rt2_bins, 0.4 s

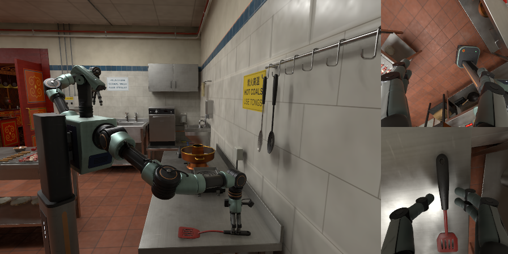R 398 -662 39, 0 0 -100, -76 -65 0, 39, tips 0 -29 145, 12 27 146, -12 27 146. L 323 496 567, 0 0 -100, 0 -100 0, 126, tips 0 75 145, 12 -74 147, -12 -74 147. Camera -357 -1069 628, 74 66 -15, 67 -75 0

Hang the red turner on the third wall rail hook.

0 128 131 112 128 128 128 196 128 131 127 128 125 128 128 126 128 128 128 128 128 128 128 0 128 128 128 128 128 128 128 128 128
